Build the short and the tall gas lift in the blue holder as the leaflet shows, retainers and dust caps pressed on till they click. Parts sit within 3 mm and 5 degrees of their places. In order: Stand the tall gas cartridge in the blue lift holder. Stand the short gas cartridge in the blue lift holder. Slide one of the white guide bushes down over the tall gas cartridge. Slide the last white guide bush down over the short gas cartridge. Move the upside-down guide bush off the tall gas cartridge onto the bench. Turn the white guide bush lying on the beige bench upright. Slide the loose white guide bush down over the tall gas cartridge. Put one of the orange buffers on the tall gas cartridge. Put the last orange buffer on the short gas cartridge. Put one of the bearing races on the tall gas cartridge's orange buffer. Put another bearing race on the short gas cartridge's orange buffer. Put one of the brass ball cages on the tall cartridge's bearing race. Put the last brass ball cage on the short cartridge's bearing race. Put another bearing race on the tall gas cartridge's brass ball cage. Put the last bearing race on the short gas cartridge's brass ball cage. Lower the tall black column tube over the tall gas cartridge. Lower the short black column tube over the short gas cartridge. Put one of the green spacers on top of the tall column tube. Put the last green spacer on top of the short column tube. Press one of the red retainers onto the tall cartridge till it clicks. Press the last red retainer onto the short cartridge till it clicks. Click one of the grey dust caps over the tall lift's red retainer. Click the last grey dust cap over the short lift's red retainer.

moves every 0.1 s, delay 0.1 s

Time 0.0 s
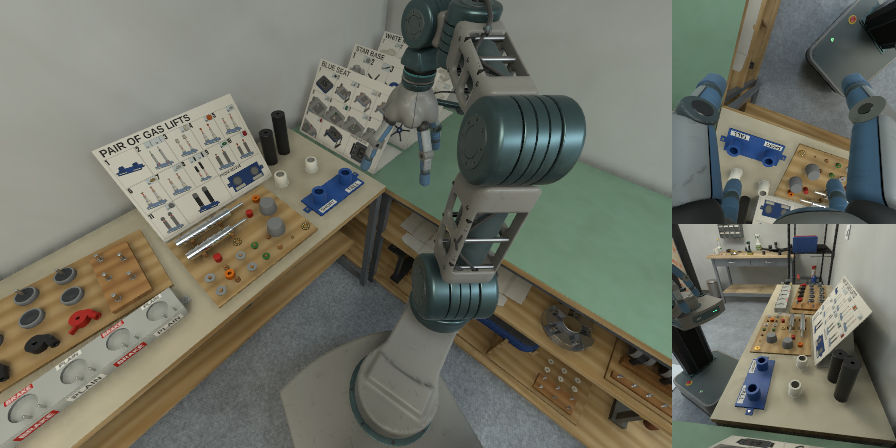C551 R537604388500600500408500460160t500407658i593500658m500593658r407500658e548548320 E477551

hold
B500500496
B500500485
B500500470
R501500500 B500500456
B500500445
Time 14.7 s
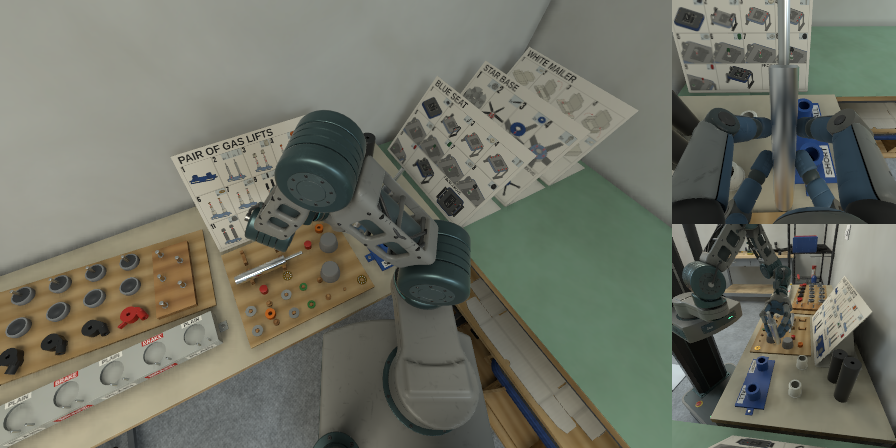C557 R527653364580545538502563422037t500472656i528500657m500528657r472500657e494567316 E501557

R552496506509500482500
R554497506509500482500
R555499507508500482500
R554501507508500483500e497543520
R546505505507500486500e501543519
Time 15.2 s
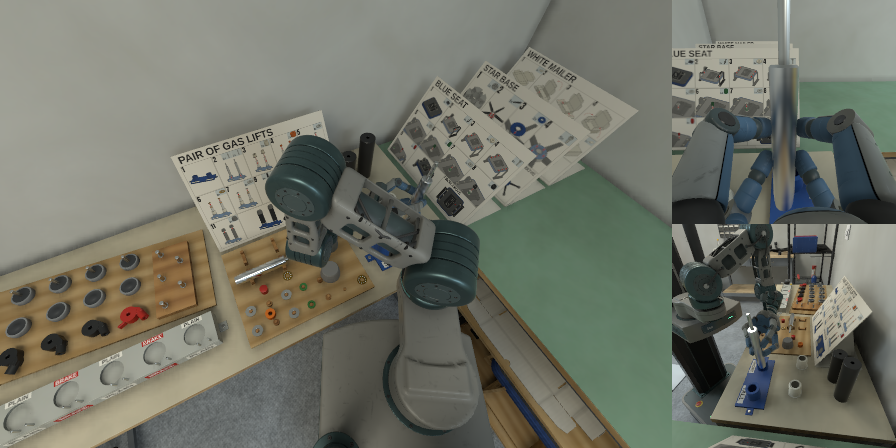C557 R555652368590512542522570432037t500472656i528500657m500528657r472500657e489584324 E501557

R534508503505500490500
R518506501502500494500
hold
hold
R500499500
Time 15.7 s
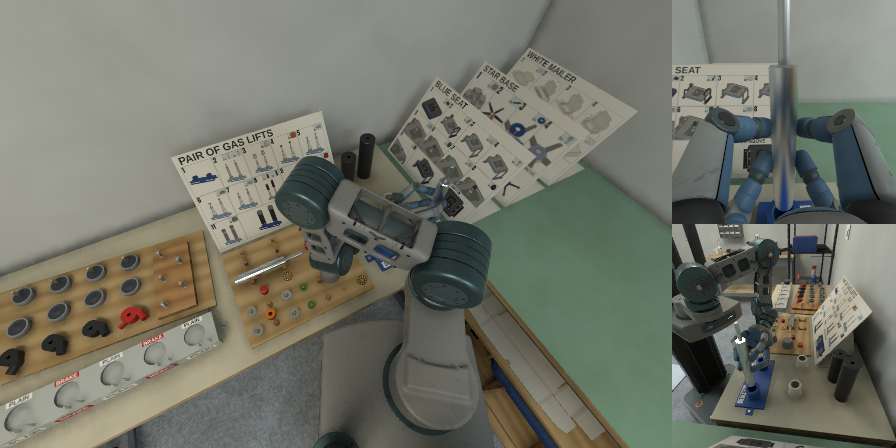C557 R564655369590502543529571435037t500472656i528500657m500528657r472500657e489596329 E501557

hold
R500504500
R500512501
R500516501
R500513501
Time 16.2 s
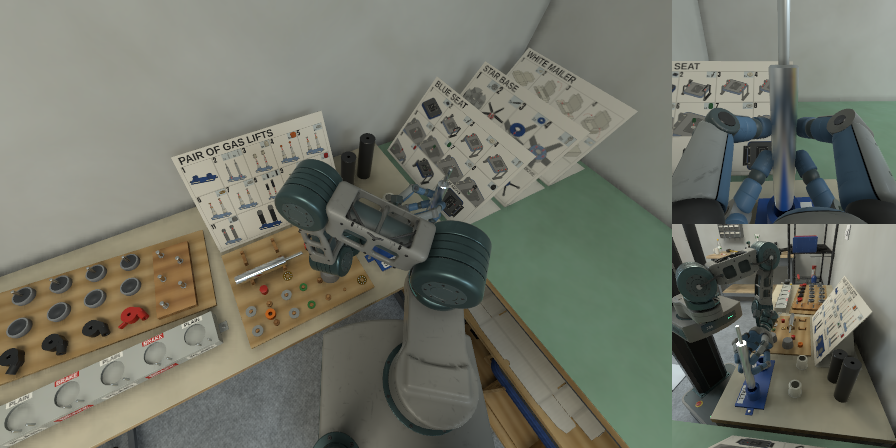C557 R564658369590502543529571435037t500472656i528500657m500528657r472500657e488598329 E501557

R500513500501500500500
R500517499
R500520500
R500520500
R500514500
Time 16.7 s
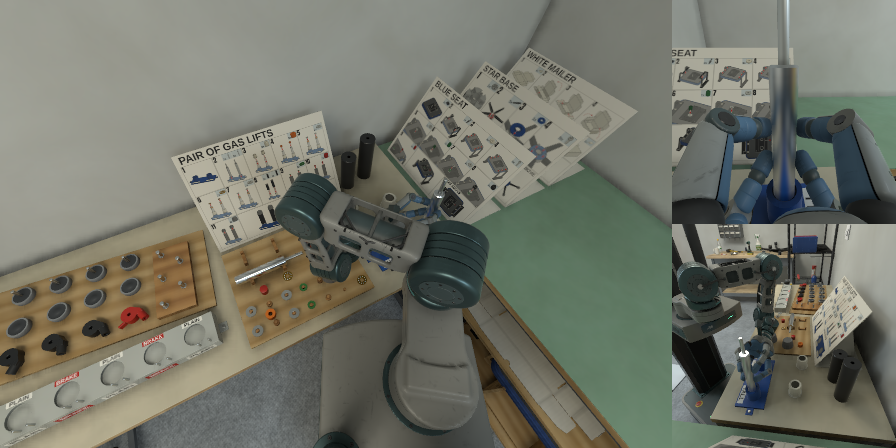C557 R564669369590501543529571436037t500472656i528500657m500528657r472500657e486610331 E501557

R500506500
hold
hold
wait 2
R500500500t500510496i481500491m500481491r518500492
Rt500499500i501500500m500499500r501500500
